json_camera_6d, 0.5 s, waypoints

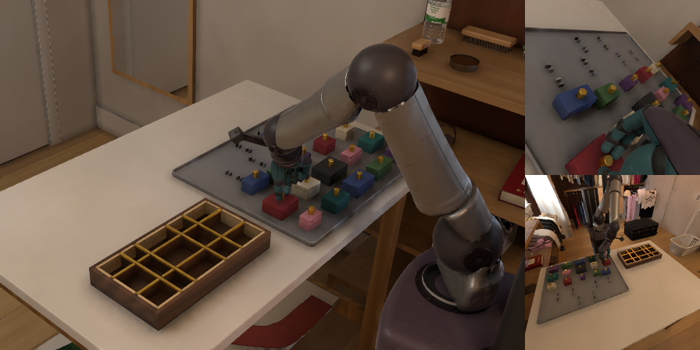R 42 37 1502, -6 85 53, 27 -50 83, 15, tips 15 31 124, 23 61 126, 6 61 126, -10 40 66, -21 39 60. Base. Camera 880, 6 -85 -53
{"arm": {"position": [0.042, 0.037, 1.502], "rotation": [-0.961, -0.196, 0.197, 0.270, -0.496, 0.825], "gripper": 0.015, "thumb": [0.015, 0.031, 0.124], "index": [0.023, 0.061, 0.126], "middle": [0.006, 0.061, 0.126], "ring": [-0.010, 0.040, 0.066], "little": [-0.021, 0.039, 0.060]}, "base": [0.000, 0.000, 0.000]}

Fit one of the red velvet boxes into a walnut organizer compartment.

{"arm": {"position": [0.042, 0.040, 1.504], "rotation": [-0.960, -0.198, 0.196, 0.271, -0.496, 0.825], "gripper": 0.000, "thumb": [0.015, 0.038, 0.124], "index": [0.024, 0.054, 0.125], "middle": [0.006, 0.055, 0.125], "ring": [-0.010, 0.040, 0.066], "little": [-0.021, 0.039, 0.059]}, "base": [0.000, 0.000, 0.000]}
